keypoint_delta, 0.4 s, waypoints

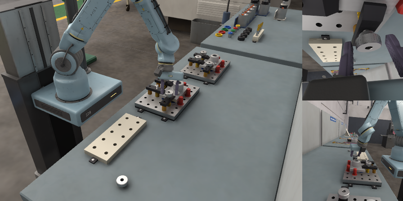R 56 570 923, -6 92 -39, 99 0 -16, 48. Base. Camera 667, 0 56 83, 100 0 0

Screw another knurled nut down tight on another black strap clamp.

R492492452516520587516520589 B500499500
